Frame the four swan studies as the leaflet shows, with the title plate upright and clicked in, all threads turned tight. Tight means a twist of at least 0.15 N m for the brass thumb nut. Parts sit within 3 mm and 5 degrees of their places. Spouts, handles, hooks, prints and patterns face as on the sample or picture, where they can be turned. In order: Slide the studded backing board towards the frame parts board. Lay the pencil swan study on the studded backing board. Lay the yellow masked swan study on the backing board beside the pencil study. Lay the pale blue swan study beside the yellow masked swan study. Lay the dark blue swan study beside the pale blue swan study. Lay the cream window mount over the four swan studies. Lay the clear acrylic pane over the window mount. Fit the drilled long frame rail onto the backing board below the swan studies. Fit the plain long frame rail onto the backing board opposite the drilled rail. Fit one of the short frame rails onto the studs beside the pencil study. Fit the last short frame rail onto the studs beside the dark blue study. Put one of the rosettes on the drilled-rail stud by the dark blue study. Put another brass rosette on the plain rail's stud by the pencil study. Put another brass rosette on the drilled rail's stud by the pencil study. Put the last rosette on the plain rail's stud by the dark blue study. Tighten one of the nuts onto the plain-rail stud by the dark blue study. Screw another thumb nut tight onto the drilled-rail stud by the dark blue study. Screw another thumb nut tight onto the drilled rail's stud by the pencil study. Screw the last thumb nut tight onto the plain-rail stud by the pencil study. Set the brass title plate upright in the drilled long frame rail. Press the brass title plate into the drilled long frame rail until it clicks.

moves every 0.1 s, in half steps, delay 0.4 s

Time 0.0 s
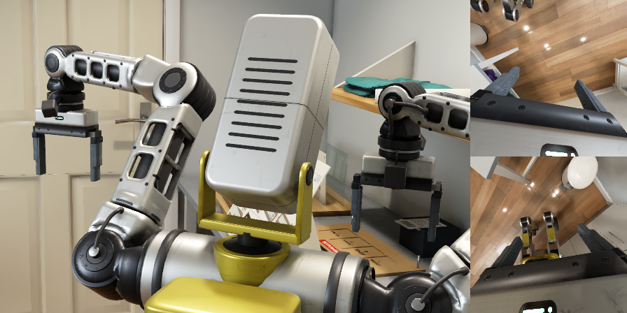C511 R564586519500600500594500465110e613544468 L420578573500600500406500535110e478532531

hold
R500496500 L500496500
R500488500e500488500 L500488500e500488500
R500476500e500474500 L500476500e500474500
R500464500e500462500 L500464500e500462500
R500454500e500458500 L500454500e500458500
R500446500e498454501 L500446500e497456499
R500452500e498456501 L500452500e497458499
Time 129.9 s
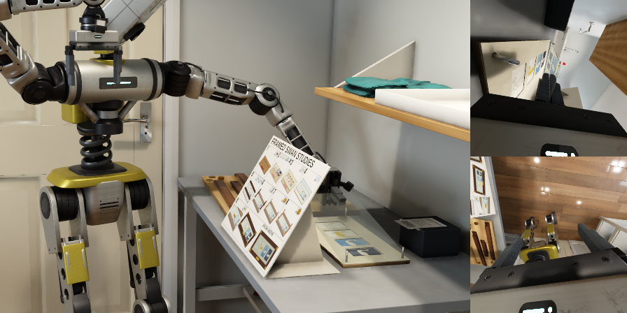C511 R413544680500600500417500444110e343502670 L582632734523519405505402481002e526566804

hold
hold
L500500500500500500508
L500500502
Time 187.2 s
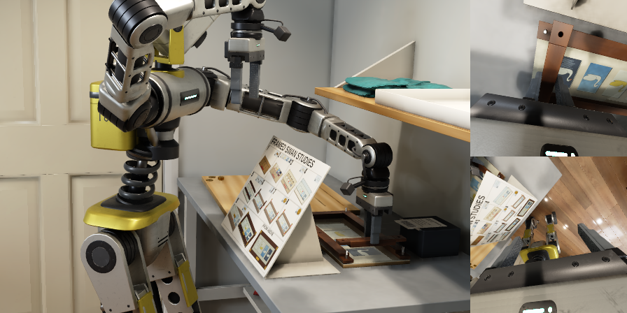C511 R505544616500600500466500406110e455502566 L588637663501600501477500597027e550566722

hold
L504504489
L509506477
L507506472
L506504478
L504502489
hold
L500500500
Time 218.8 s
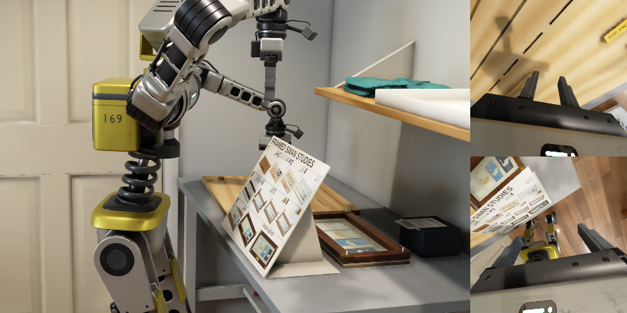C511 R519544633500600500492500400110e483502572 L535629808500600500430500429039e468546807

L418514562499492501500
L418514564500492500500
L419512566500492500500e473496496
L420512567500494500500e475506497
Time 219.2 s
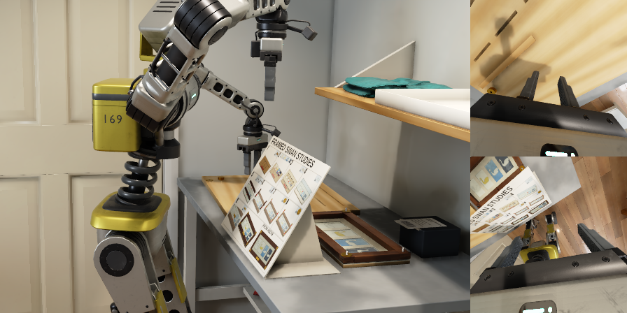C511 R519544633500600500492500400110e483502572 L517632822500600500436500423039e457539806

L427510566500496500500
L433506563501496501500
L446502553
L462502538
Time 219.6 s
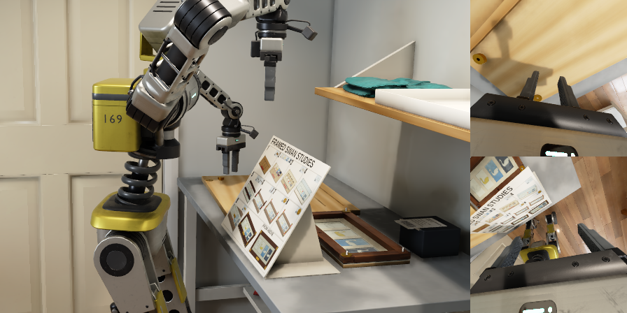C511 R519544633500600500492500400110e483502572 L499635836500600499441500419039e451536805

L477502522
L491500508500498500500
hold
hold
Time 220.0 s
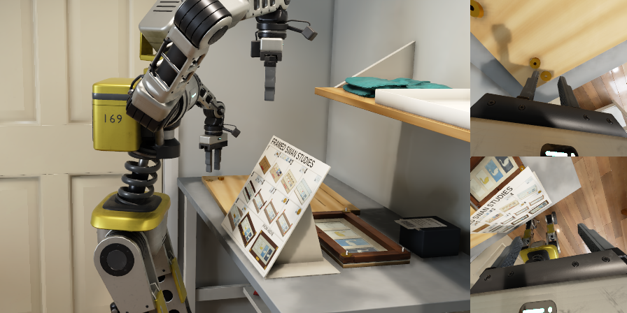C511 R519544633500600500492500400110e483502572 L484636849500600500444500417039e448538805

hold
hold
L504514496
L507528493
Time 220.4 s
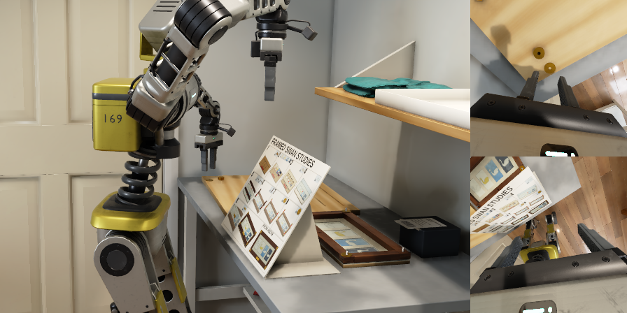C511 R519544633500600500492500400110e483502572 L481636852500600500444500417039e448539805

L506538494
L503538497
L501530499
L500518500
L500508500
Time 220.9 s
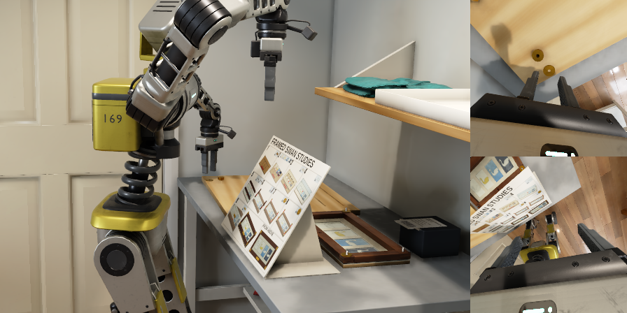C511 R519544633500600500492500400110e483502572 L482639852500600500444500417039e449540805

hold
L500502500500502500481
hold
hold
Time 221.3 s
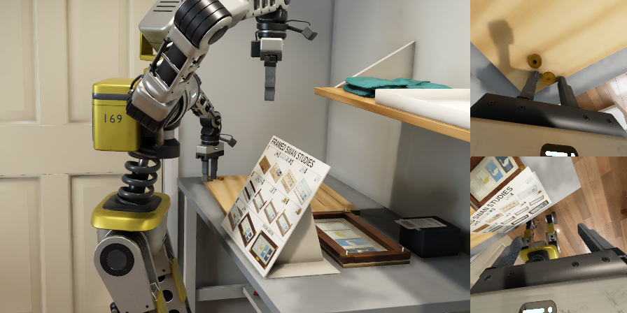C511 R519544633500600500492500400110e483502572 L482646851500600500444500417039e453543806

hold
hold
L500502500500500500493
hold
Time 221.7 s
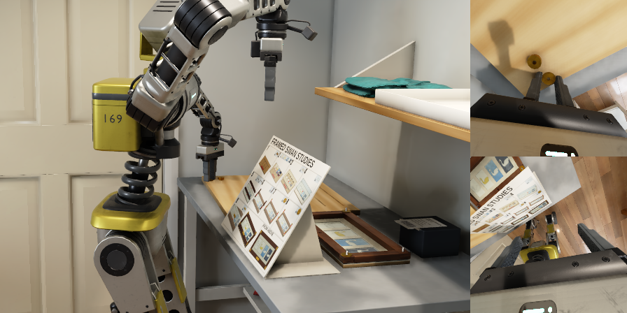C511 R519544633500600500492500400110e483502572 L482646851500600500444500417026e453543806

L500502500500500500504
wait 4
L500480500
L501460499
L514458489500506500500
L533470476500512500500
L555488457500520500500
L573502440500526500500e511502503
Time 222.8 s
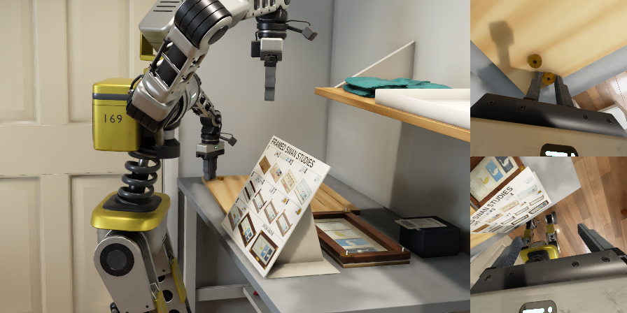C511 R519544633500600500492500400110e483502572 L483643851500600500444500417026e452542806

L581506428499526499500
L581504426499522499500
L575502420497516500500
L571502416497512500500
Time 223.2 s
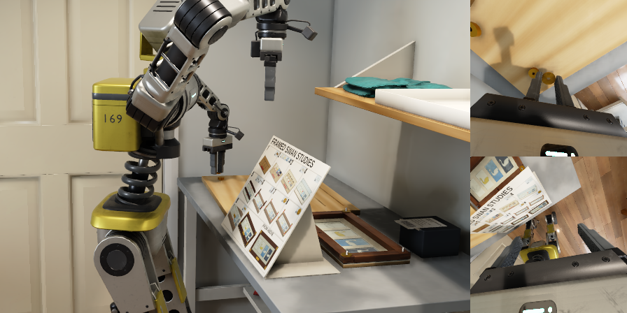C511 R519544633500600500492500400110e483502572 L491638844500600500435500424026e450538805

L567500411500510500500
L563498410500508500500
L560496407499506499500
L556498406499506499500
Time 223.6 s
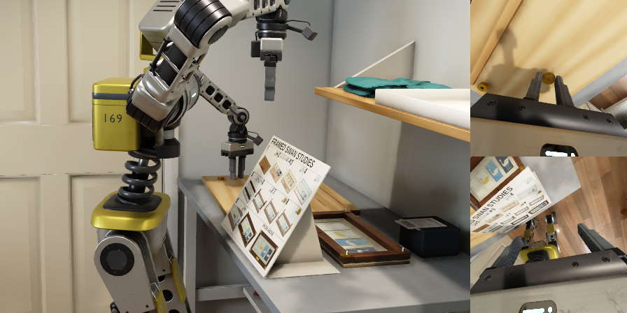C511 R519544633500600500492500400110e483501572 L508639827500600499424499435026e455539806

L552498404500506500500
L549498401500508500500
L547498400500508500500
L546498398500508500500
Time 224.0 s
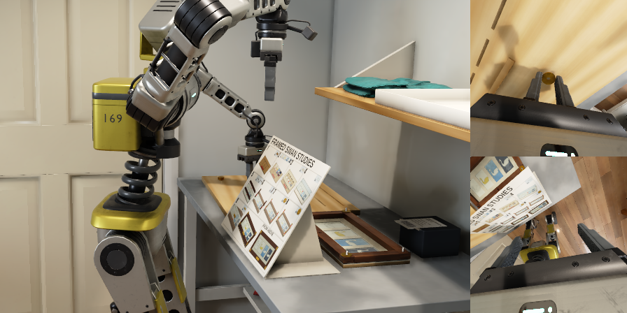C511 R519544633500600500492500400110e483502572 L522638807500600499420499440026e461542807

L545496400500508500500
L543496398500510500500
L542498397500512500500
L539500400500512500500e575536474
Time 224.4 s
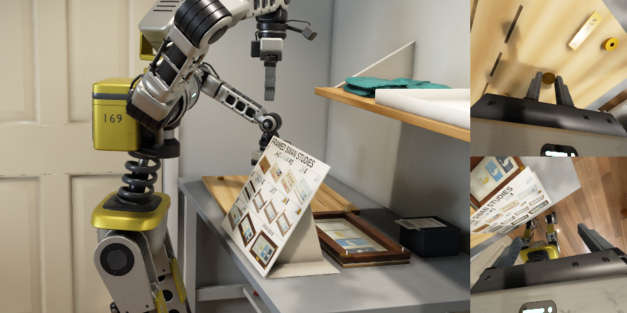C511 R519544633500600500492500400110e483502572 L532638786500600499417500444026e470548807

L535500404500512500500e574530469
L533498414500510500500e564532468
L524500434500508500500e550526471
L516500456500506500500
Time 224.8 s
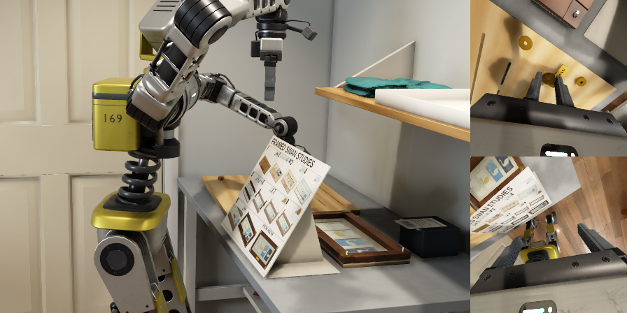C511 R519544633500600500492500400110e483502572 L542637764500600499413500451026e484558804

L507498479
hold
L500500500
hold
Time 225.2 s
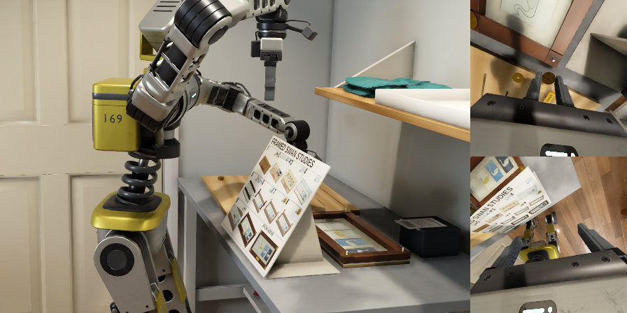C511 R519544633500600500492500400110e483502572 L548637747500600500409500457026e498564797

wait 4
L506502486
L510504473
L511508475
L507512484
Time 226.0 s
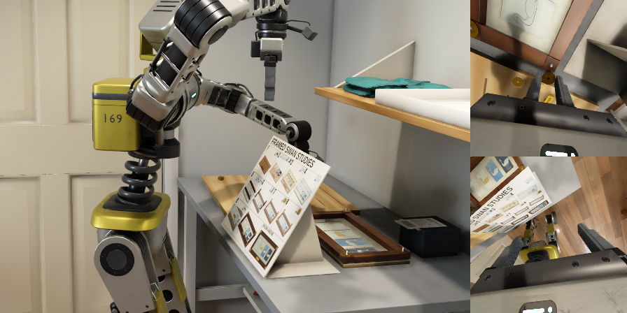C511 R519544633500600500492500400110e483502572 L548637745500600500409500458026e500565796

L501512493
L500512497
L500512500
L500512500
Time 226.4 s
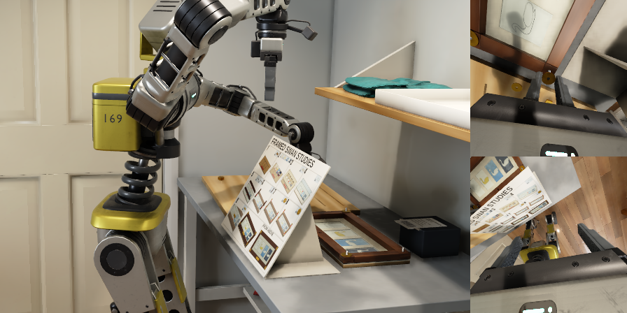C511 R519544633500600500492500400110e483502572 L550638742500600500409500458026e503567794

L500512500
L500514500
hold
hold
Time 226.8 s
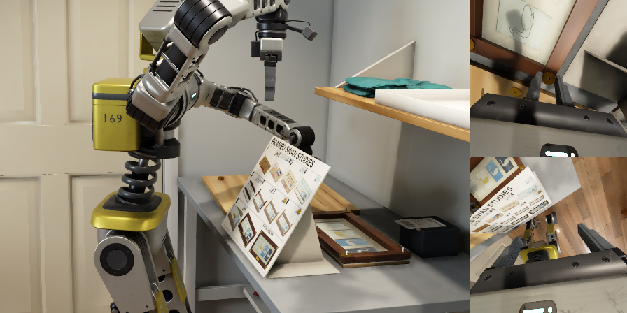C511 R519544633500600500492500400110e483502572 L550641741500600500409500458026e504568793

hold
L500500500500500500510
L500500500500500500509
hold
